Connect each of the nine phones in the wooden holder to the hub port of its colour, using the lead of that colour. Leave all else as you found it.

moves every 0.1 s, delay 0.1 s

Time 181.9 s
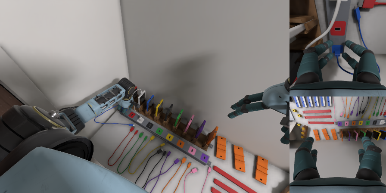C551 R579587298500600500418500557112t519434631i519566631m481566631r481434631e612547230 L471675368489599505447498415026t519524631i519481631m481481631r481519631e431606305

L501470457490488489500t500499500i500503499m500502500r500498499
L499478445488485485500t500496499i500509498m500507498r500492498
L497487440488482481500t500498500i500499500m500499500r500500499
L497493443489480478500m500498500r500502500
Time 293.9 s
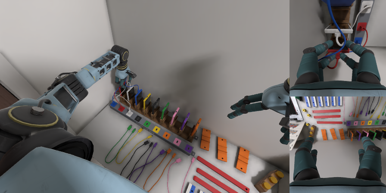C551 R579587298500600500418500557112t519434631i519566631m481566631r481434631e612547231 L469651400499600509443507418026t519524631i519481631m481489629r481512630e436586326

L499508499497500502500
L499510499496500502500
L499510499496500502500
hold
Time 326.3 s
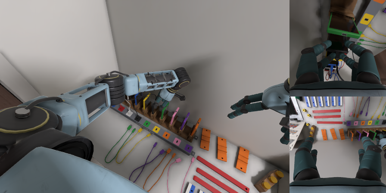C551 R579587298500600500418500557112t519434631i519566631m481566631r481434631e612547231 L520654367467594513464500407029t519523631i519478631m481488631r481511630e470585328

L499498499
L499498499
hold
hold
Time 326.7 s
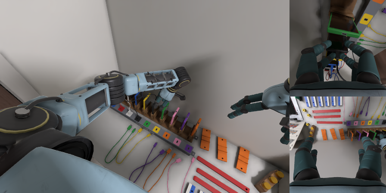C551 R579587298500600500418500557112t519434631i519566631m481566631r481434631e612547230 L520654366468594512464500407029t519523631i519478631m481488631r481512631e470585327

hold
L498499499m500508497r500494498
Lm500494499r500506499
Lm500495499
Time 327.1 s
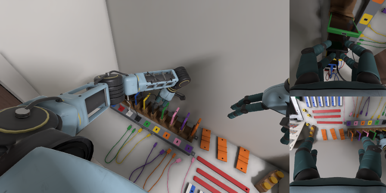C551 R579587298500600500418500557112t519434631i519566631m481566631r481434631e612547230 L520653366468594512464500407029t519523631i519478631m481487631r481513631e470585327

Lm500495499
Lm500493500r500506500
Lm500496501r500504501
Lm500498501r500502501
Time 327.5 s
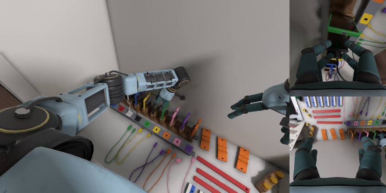C551 R579587298500600500418500557112t519434631i519566631m481566631r481434631e612547230 L520653366468594512464500407029t519523631i519478631m481480630r481519630e470585327

hold
hold
hold
L502490498t500496500i500503500m500501500
L505479496500500499500t500495499i500507499m500507498r500494499
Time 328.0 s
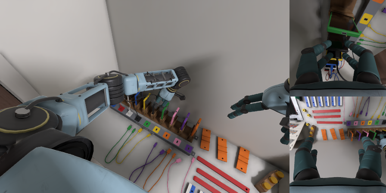C551 R579587298500600500418500557112t519434631i519566631m481566631r481434631e612547230 L520653366468594512464500407028t519522631i519478631m481480631r481520631e470585327

L507465493498499496500t500497500i500503500m500501500r500499500e494487508
L507457490496499491500t500495498i500508497m500509497r500491497
L502455485493499483500t500500501i500499501m500498501r500502501
L496459481490500476500i500499501
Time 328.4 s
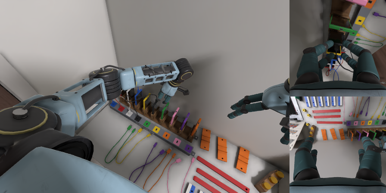C551 R579587298500600500418500557112t519434631i519566631m481566631r481434631e612547230 L523640363478597508464500407017t519517630i519484630m481486630r481514629e463581331

L486471477487500472500t500502501
L479484474485500471500
L473496472484499471500i500499500
L471503471483498471500m500499500
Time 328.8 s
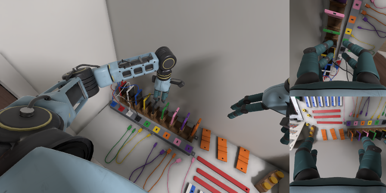C551 R579587298500600500418500557112t519434631i519566631m481566631r481434631e612547230 L518632354512599492464497407021t519519631i519481631m481482631r481519631e440583329

L469508471483497471500
L468513472484495471500
L468519474486491471500
L468524476488487472500
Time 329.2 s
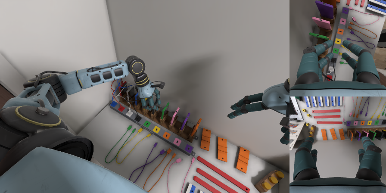C551 R579587298500600500418500557112t519434631i519566631m481566631r481434631e612547230 L508637344546585476467491406022t519519631i519481631m481481631r481519631e416581320

L470530480492482474500
L472536484495478477500
L474541489499474481500e476489478
L477545492501471484500e483506474
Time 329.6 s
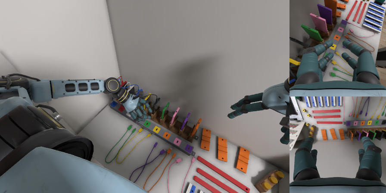C551 R579587298500600500418500557112t519434631i519566631m481566631r481434631e612547230 L500648338574565485488491401022t519519631i519481631m481481631r481519631e403574310

L479547494503469487500e486526462
L480548495505468489500e490547443
L481549496506468491500e500562423
L483549496507469491500e515567410
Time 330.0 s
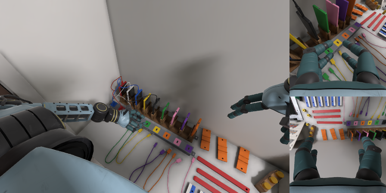C551 R579587298500600500418500557112t519434631i519566631m481566631r481434631e612547230 L493664338583553517524494403022t519519631i519481631m481481631r481519631e399587292

L488546497507472492500
L494541497507476494500
L500532498506482496500
L503524498505487497500
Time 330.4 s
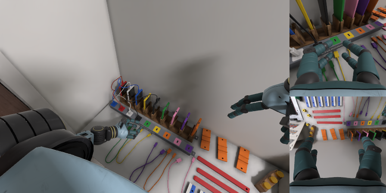C551 R579587298500600500418500558112t519434631i519566631m481566631r481434631e612547231 L489679339577544546551498414022t519519631i519481631m481481631r481519631e411606267

L503513499
L502505499
hold
hold
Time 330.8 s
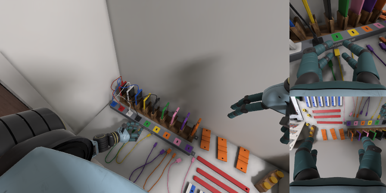C551 R579587298500600500418500557112t519434631i519566631m481566631r481434631e612547231 L490683339575542551557500418022t519519631i519481631m481481631r481519631e417610261

hold
L502500500500499500500t500499500i500501500m500501500r500499500
L503500501500497500500
L505501503499496501500
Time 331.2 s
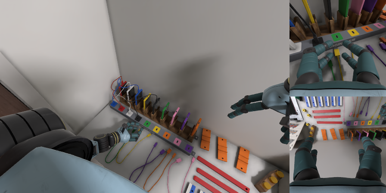C551 R579587298500600500418500558112t519434631i519566631m481566631r481434631e612547231 L490683339574542552558500418021t519518631i519481631m481481631r481518631e418610261

L505502504498495502500
L506504504498495502500
L506506504498495502500
L504507502499497502500
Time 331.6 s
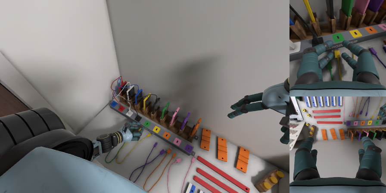C551 R579587298500600500418500557112t519434631i519566631m481566631r481434631e612547231 L492684341570544556563499422020t519518631i519482631m481482631r481518631e420612261

L502508500
L500507499
L500505499
hold
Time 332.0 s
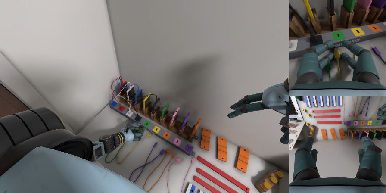C551 R579587298500600500418500557112t519434631i519566631m481566631r481434631e612547231 L493687341569545556563500423020t519518631i519482631m481482631r481518631e422613261

L499501499
hold
Lr500501500
hold
Lt500495500i500505500m500505500r500495500
Lt500494498i500509497m500509497r500491497
L499500499t500486494i500521491m500521491r500478491
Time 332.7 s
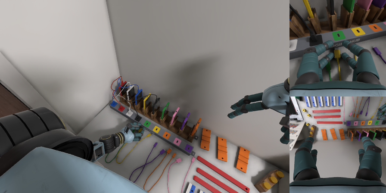C551 R579587298500600500418500557112t519434631i519566631m481566631r481434631e612547231 L493687341569545556563500423016t519516631i519484631m481483631r481517631e422613261

Lt500480490i500529484m500531483r500469483
Lt500486493i500522488m500528485r500473485
Lt500493497i500511494m500523489r500479489
Lt500500501i500501500m500514495r500488496
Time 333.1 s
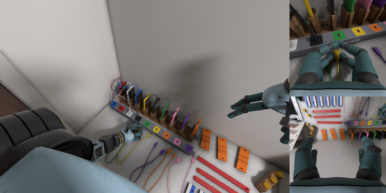C551 R579587298500600500418500557112t519434631i519566631m481566631r481434631e612547231 L493687341569546556563500423000t519507627i519496626m481485630r481512630e422613261

Lt500507503i500491503m500504499r500498499
hold
Lr500497499
Lt500498499i500503499m500511496r500490496
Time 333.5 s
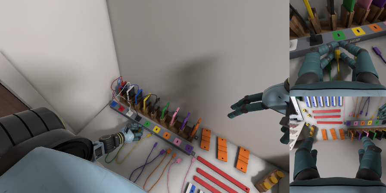C551 R579587298500600500418500557112t519434631i519566631m481566631r481434631e612547231 L493687341569546556563500423007t519513630i519490629m481485631r481514631e422613261

Lt500491496i500512495m500518492r500482493
Lt500506501i500495502m500507500r500493500
Lt500517502i500489503m500512495r500488495
Lt500517503r500487494
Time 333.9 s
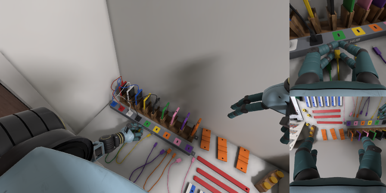C551 R579587298500600500418500557112t519434631i519566631m481566631r481434631e612547231 L493687341569546556563500423004t519512629i519492628m481485631r481513631e422613261

Lt500512501i500493502m500513494
hold
Lr500488495
hold
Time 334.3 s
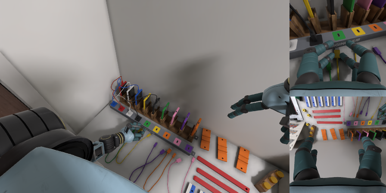C551 R579587298500600500418500557112t519434631i519566631m481566631r481434631e612547231 L493687341569546556563500423030t519528631i519482631m481485631r481513630e422613261

hold
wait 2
L493497493499504500500
L486494485498509500500
L477489477497516501500
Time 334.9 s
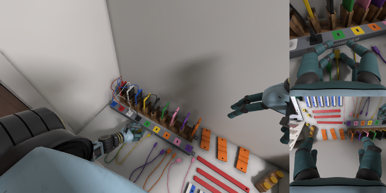C551 R579587298500600500418500557112t519434631i519566631m481566631r481434631e612547231 L490686339571546553560499420030t519528631i519482631m481485631r481513630e418611262

L473486473495522503500
L476484479493527507500e452459548
L483484488492530510500e461455567
L491485497493531513500e475454579
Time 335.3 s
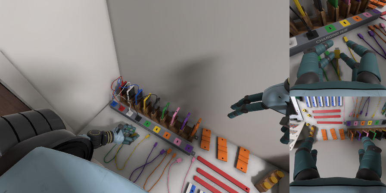C551 R579587298500600500418500557112t519434631i519566631m481566631r481434631e613547231 L483681331579555527534496406030t519528631i519482631m481485631r481513630e403598276

L496486503493532515500
L498487508495531516500
L498487510496531518500
L501488510498530519500
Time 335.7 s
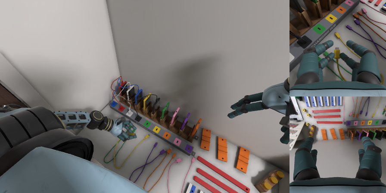C551 R579587298500600500418500557112t519434631i519566631m481566631r481434631e612547230 L482677331572569493498492400030t519528631i519482631m481485631r481513630e402585300

L504488510500529521500
L509490509502527522500
L514491507505526524500
L521492504508523525500
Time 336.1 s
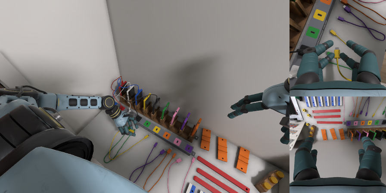C551 R579587298500600500418500557112t519434631i519566631m481566631r481434631e612547230 L484675334546585473467489406030t519528631i519482631m481485631r481513630e409583311

L527493501510521527500
L534495498513517528500
L540496495515514529500
L546498493517510529500
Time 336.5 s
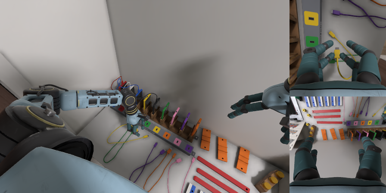C551 R579587298500600500418500557112t519434631i519566631m481566631r481434631e612547230 L494674333509597479450486414030t519528631i519482631m481485631r481513630e423591317

L550500491518507530500
L552502491520505529500
L552502493521504528500
L547504499520505524500
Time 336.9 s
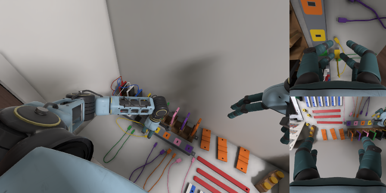C551 R579587298500600500418500557112t519434631i519566631m481566631r481434631e612547230 L510675331474596501449487415030t519528631i519482631m481485631r481513630e451600318

L540505504518505518500
L528506509514505511500
L518505511511504504500
L509503509
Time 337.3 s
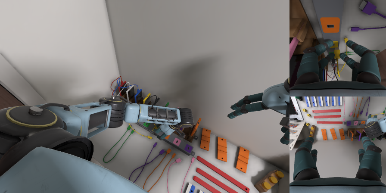C551 R579587298500600500418500557112t519434631i519566631m481566631r481434631e611547230 L520677335458589520446493416030t519528631i519482631m481485631r481513630e472601314

hold
L500500501
hold
hold
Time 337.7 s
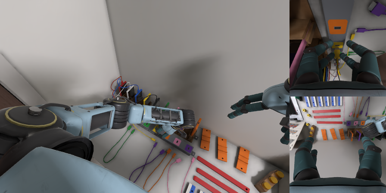C551 R579587298500600500418500557112t519434631i519566631m481566631r481434631e612547230 L521678336459588522445495416030t519528631i519482631m481485631r481513630e473601314

L499500499501501500500
L500501497502501501500
L501503496504501501500
L500504497
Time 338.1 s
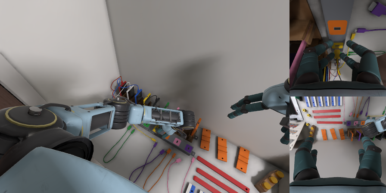C551 R579587298500600500418500557112t519434631i519566631m481566631r481434631e612547230 L522678335458587525445497417030t519528631i519482631m481485631r481513630e474601313

L499504498
hold
L498501500
hold
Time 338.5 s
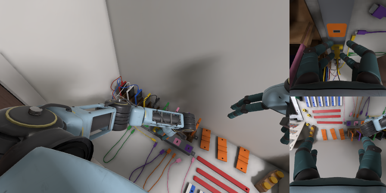C551 R579587298500600500418500557112t519434631i519566631m481566631r481434631e612547230 L522680335458587526444498417030t519528631i519482631m481485631r481513630e474601313

hold
hold
hold
L498500500
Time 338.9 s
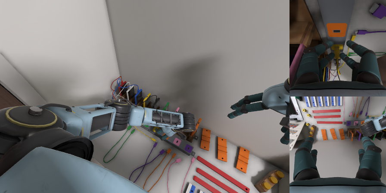C551 R579587298500600500418500557112t519434631i519566631m481566631r481434631e612547230 L521680335458587526444498417030t519528631i519482631m481485631r481513630e474601313

L497501501
L497502501
L497502501500500499500
L497503500497500495500i500499501
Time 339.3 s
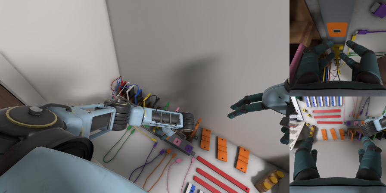C551 R579587298500600500418500557112t519434631i519566631m481566631r481434631e612547231 L521680336459587526444499417029t519528631i519483630m481485631r481513630e474601313

L497503500493500491500i500497502
L497503500492500488500i500496502
L497503500492499488500
L498503500494500492500i500495502
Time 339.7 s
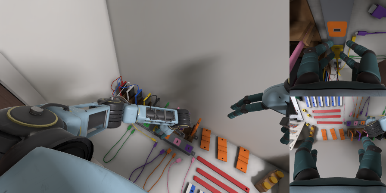C551 R579587298500600500418500557112t519434631i519566631m481566631r481434631e612547231 L521680336470594519444499417030t519528631i519482631m481485631r481513630e467602316

hold
L500502499499500499500i500499500
Li500500499
hold
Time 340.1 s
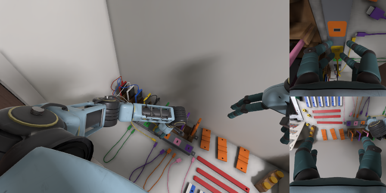C551 R579587298500600500418500557112t519434631i519566631m481566631r481434631e612547231 L521680336473595517444499417030t519528631i519482631m481485631r481513630e464602316

L499502499499500499500i500500499
L497504499495500494500
L496506500492500488500
L495508500490500484500e474498506
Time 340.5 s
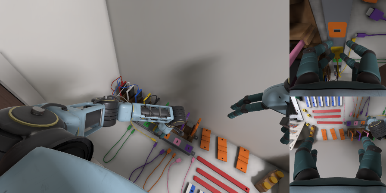C551 R579587298500600500418500557112t519434631i519566631m481566631r481434631e612547231 L521681336479597513444499417030t519528631i519482630m481485631r481513630e461602317

L495508501490499485500i500500502e476498504
L496507500493499490500i500501502
Li500502502
L498502499498500498500i500501502
